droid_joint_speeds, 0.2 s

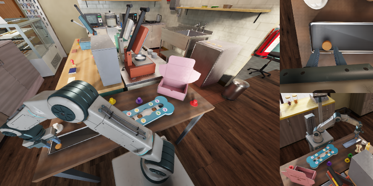R joints -49 41 15 83 -11 57 61, 362 503 57, 0 0 -100, 11 -99 0, 37. Torso joints 586. Base. Camera -1 118 638, 66 -28 -69, -39 -92 0

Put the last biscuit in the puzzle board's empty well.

[0.00, 0.06, -0.01, 0.04, -0.01, -0.10, 0.00, 0.66, 0.000, 0.000, 0.000, 0.00]
